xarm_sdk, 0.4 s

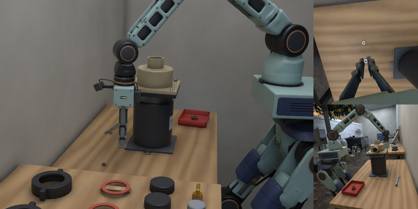R 559 151 91, 1 0 -100, 1 -100 0, 12. Camera 507 1360 571, -4 -96 -28, -100 3 4
arm.set_servo_cartesian([558.6, 150.6, 91.3, -179.8, -0.5, 0.4])
arm.set_gripper_position(75)

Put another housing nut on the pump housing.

arm.set_servo_cartesian([529.2, 145.0, 155.5, -179.9, 0.0, 17.0])
arm.set_gripper_position(1)
